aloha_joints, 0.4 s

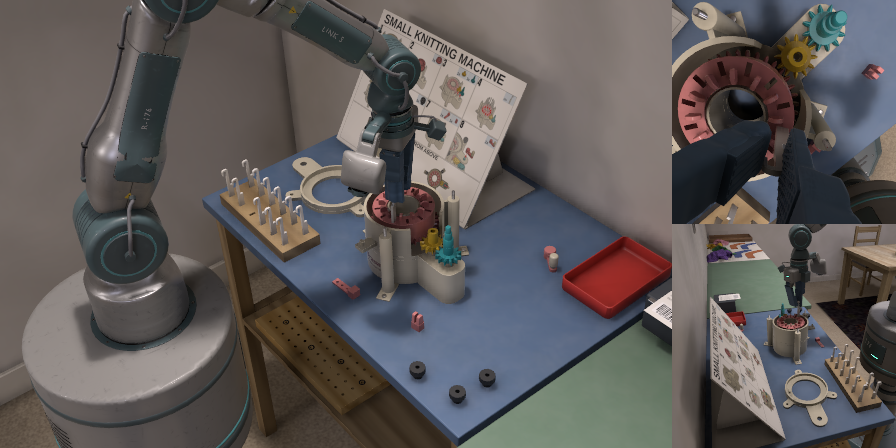R joints 14 17 115 0 47 -132, 478 -116 192, 0 0 -100, -88 -47 1, 11. Torso joints 145. Base. Camera -309 -1098 1160, 43 64 -63, 79 -61 -8
[0.251, 0.304, 2.014, -0.008, 0.825, -2.310, 0.13, 0.145, 0.000, 0.000, 0.000]

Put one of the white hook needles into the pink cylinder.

[0.251, 0.360, 2.046, -0.008, 0.737, -2.319, 0.01, 0.145, 0.000, 0.000, 0.000]
